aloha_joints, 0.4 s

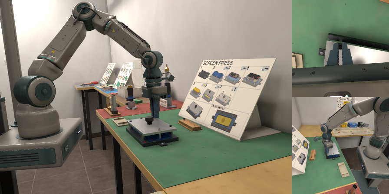R joints -51 38 -58 115 42 51 116, 506 54 59, 0 1 -100, 56 -83 0, 7. Torso joints 444. Base. Camera 430 -882 283, 4 99 -16, 100 -5 -6
[-0.892, 0.657, -1.010, 2.008, 0.741, 0.891, 2.019, 0.06, 0.444, 0.000, 0.000, 0.000]

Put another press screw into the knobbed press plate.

[-0.897, 0.661, -1.016, 2.007, 0.746, 0.894, 2.049, 0.00, 0.444, 0.000, 0.000, 0.000]
